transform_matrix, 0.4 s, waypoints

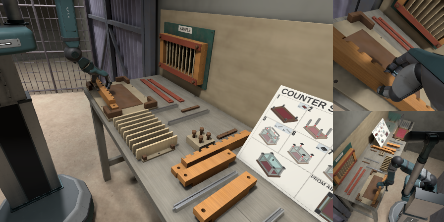R 61 457 61, -7 1 -100, 13 99 0, 25, tips 16 27 124, 21 68 125, 5 67 125. Base. Camera 1038 98 482, -66 57 -49, 63 77 3
matrix: -0.989 0.130 -0.066 0.061 0.130 0.992 0.006 0.457 0.066 -0.003 -0.998 0.061; gripper: 0.025; thumb: 0.016 0.027 0.124; index: 0.021 0.068 0.125; middle: 0.005 0.067 0.125
base: 0.000 0.000 0.000

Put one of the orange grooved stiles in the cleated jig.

matrix: -0.989 0.132 -0.062 0.060 0.132 0.991 0.006 0.452 0.062 -0.002 -0.998 0.055; gripper: 0.010; thumb: 0.019 0.062 0.109; index: 0.020 0.045 0.117; middle: 0.004 0.054 0.120
